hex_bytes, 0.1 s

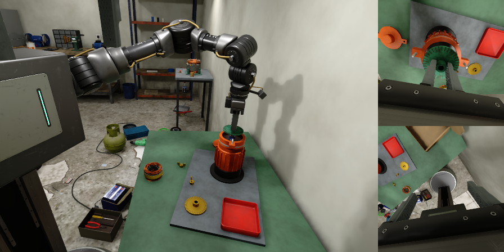R -119 18 217, 0 100 0, -39 0 -92, 110. L 191 352 708, 0 100 0, -21 0 -98, 22. Base. Camera 1372, 2 45 89, 100 -4 0

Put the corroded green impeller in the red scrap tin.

8008008008008008000008178567B7800800800FFF800800800
